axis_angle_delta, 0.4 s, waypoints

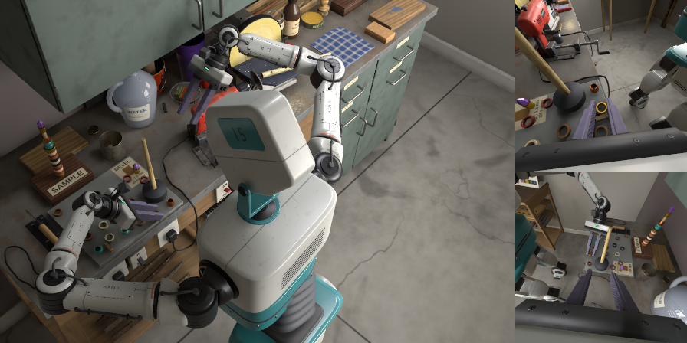R 489 -194 257, 5 66 -74, 100 -8 0, 44. L 445 19 32, -19 -68 -71, -96 27 0, 25. Base. Camera -377 598 1436, 38 -50 -78, -78 -63 2

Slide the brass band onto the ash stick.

right position: 0.0 0.0 0.0
left position: 2.1 -1.0 15.9; rotation: -0.07 0.08 0.99 2.9; gripper: 0.0
base: 0.0 0.0 0.0
